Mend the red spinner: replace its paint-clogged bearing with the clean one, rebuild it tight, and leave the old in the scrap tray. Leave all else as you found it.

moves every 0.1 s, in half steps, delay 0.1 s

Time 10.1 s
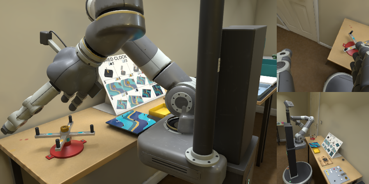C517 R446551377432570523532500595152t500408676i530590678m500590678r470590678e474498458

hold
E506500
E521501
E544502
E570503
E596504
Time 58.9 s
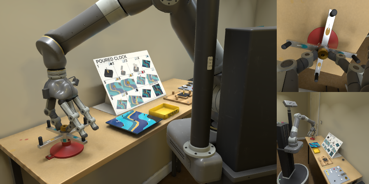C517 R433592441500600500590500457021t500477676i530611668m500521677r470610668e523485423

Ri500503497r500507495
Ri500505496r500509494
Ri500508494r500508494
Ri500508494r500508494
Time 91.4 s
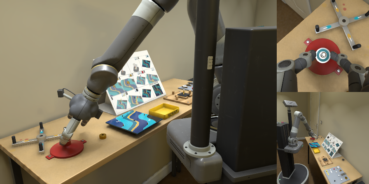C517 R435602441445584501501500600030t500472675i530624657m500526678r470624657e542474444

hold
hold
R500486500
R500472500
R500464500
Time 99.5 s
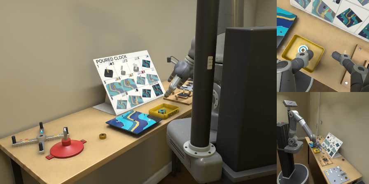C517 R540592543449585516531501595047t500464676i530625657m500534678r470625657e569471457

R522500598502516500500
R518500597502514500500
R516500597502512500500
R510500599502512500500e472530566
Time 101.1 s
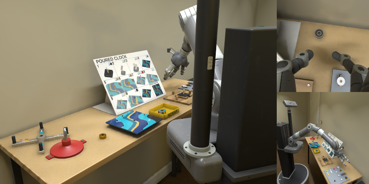C517 R549593631457585531560501580047t500464676i530625657m500534678r470625657e559512517

R497510540502504502500
R497506520e495520512
Re492506501
hold
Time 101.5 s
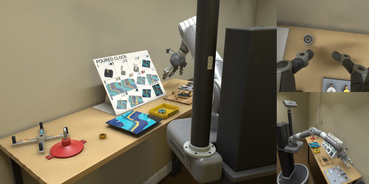C517 R548595638457584532561501579047t500464676i530625657m500534678r470625657e559517521

hold
hold
hold
R486506503504502496500
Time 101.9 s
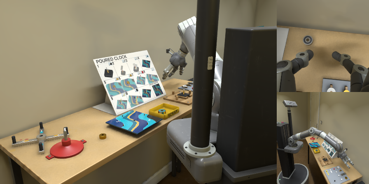C517 R548595638457584533561501579047t500464676i530625657m500534678r470625657e559517521

R469516508508502495500
R449524511513504491500
R443530514515506489500
R447532511513504491500
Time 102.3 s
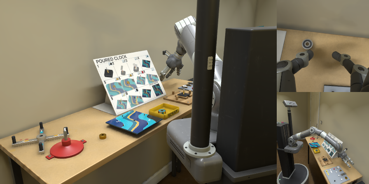C517 R540600641462583540563492577047t500464676i530625657m500534678r470625657e551516518

R461532507509504493500
R482528505
R496522500
R500512500
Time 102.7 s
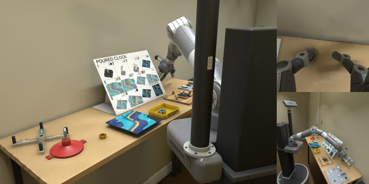C517 R534606642466583545564485575047t500464676i530625657m500534678r470625657e546518518

hold
hold
hold
Rt500498501
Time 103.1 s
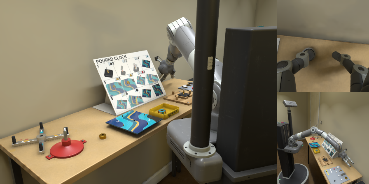C517 R534607642466583545564485575046t500465675i530625657m500534678r470625657e546518518

R500502500
R502502498
R508504497
R514504493
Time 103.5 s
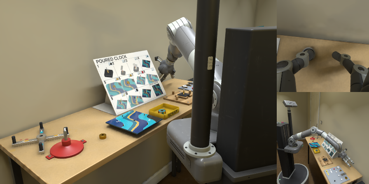C517 R534607642466583545564485575047t500464676i530625657m500534678r470625657e547518518

R523504487500498498500
R527504484
R533502480498496496500
R536502478496494494500
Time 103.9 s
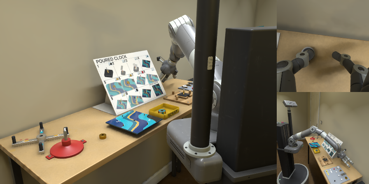C517 R538607639466583545563485576047t500464676i530625657m500534678r470625657e549514517

R535502478494492494500
R535504480495490492500t500498500
R535504480495488492500
R533504480493486489500
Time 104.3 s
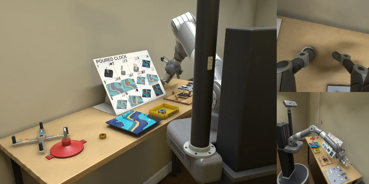C517 R546606635468586540557485580047t500464676i530625657m500534678r470625657e552512516

R533502482493486488500
R531502484493486486500t500499500
R527504484493486486500
R521504487495488488500
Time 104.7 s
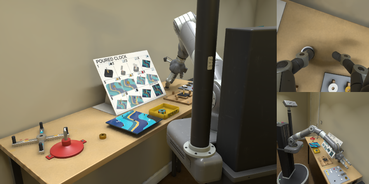C517 R552606630471590532548485587047t500463676i530625657m500534678r470625657e553513517

R517504491497490492500
R512504495496492494500
hold
hold
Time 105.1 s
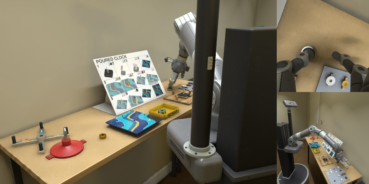C517 R555606629474593527541485590047t500464676i530625657m500534678r470625657e554513517

hold
hold
R500492500t500498501
R498480498500500498500
R494470494494498494500t500499500
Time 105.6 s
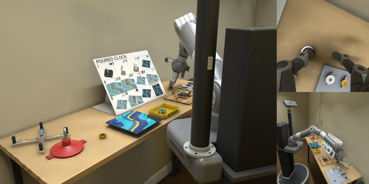C517 R556605629475593527541485590048t500463676i530625657m500534678r470625657e554513517

R491470487489496485500t500501500
R485482481478492474500
R478494474470490468500
R479500479472490470500
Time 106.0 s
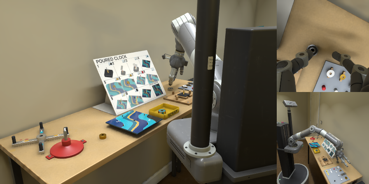C517 R553600625487598515535491593048t500463676i530625657m500534678r470625657e548518519

R485502481477492478500
R495502488487496487500
R498500496494498496500
hold
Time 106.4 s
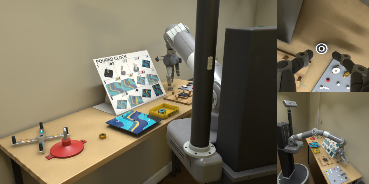C517 R551600621500600501530499595048t500463676i530625657m500534678r470625657e547525522

hold
hold
hold
R500514500
R500530498
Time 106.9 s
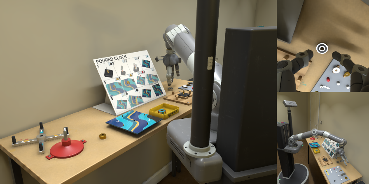C517 R551600621500600500530500596048t500463676i530625657m500534678r470625657e547526523

R500538498
R500536498
R500532498
R500522500
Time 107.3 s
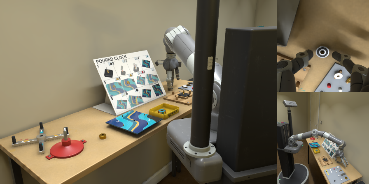C517 R551608621500600500530500596048t500463676i530625657m500534678r470625657e546527523

R498512500e492508501
hold
hold
R500504500t500505500m500496500
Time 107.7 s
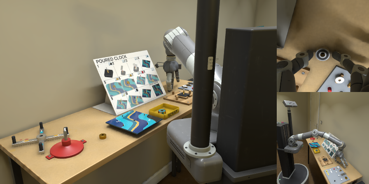C517 R551610621500600500530500596048t500463676i530625657m500534678r470625657e545528523

Rm500495500
Rt500506500m500495500
Rt500506500m500495500
Rt500506500m500495500
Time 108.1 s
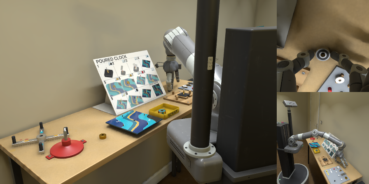C517 R551610621500600500530500596038t500467676i530625657m500529678r470625657e545528523

Rt500506500m500495500
Rt500506500m500499500
Rt500506498i500498501m500493498r500498502
Rt500510497i500493506m500485495r500494505
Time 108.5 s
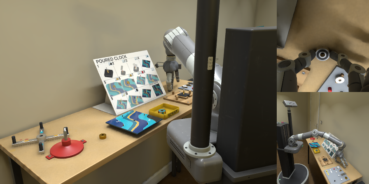C517 R551610621500600500530500596034t500470677i530624658m500527678r470625657e545528523

Rt500514495i500493506m500478492r500493506
Ri500492506r500492506
Rt500514496i500492506r500492506
Rt500514496i500492506r500492506
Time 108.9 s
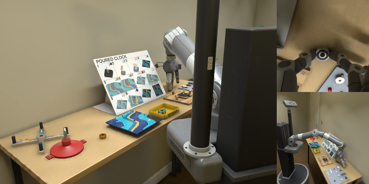C517 R551610621500600500530500596031t500471676i530614665m500525678r470615665e545528523

Ri500492505m500479493r500492505
Ri500492505r500492505
Ri500508495r500507495
Rt500512497i500508495r500508495
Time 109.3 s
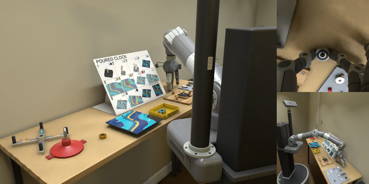C517 R551610621500600500530500596031t500471676i530609669m500525678r470609669e545528523

Ri500508494r500508494
Ri500503498r500508494
Ri500503498r500507494
Rm500480493r500507494
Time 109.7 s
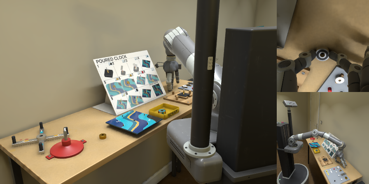C517 R551610621500600500530500596031t500471676i530614666m500525678r470622660e545528523

Rt500510497i500503498
hold
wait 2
R500488500
R500472498
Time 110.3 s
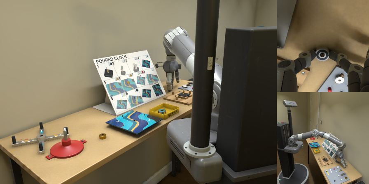C517 R551610621500600500530500596031t500470676i530615665m500524678r470621660e545528523

R501456484
R504448466
R507440450
R508436436
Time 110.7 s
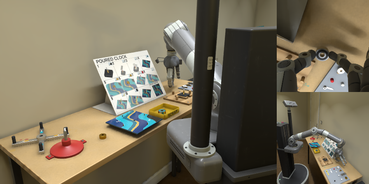C517 R552599614500600501530499596031t500470676i530615665m500524678r470621660e543517516

R505436426
R499440420
R490452415
R480464408e483438421
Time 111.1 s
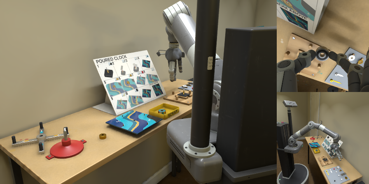C517 R551586597500600501530499596031t500470676i530615665m500524678r470621660e540498499

R466478406e481444419
R456490405
R454496405
R454498405
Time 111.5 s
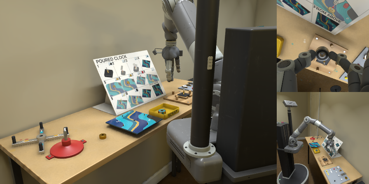C517 R542583575500600501530499596031t500470676i530615665m500524678r470621660e538486480

R454498405498502500500
R452500405
R452500407
R452498407
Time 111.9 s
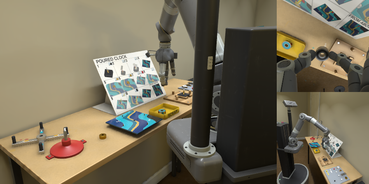C517 R532583554500600501531499595031t500470676i530615665m500524678r470621660e543477463

R452498407
R452498407
R450500409
R446500408
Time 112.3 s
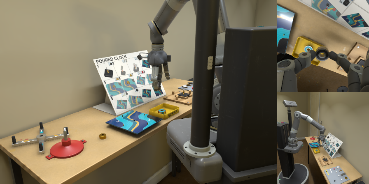C517 R522583536500600501531499595031t500470676i530615665m500524678r470621660e552473453

R444500410
R444498412498502500500
R441498414
R437500416498500500500
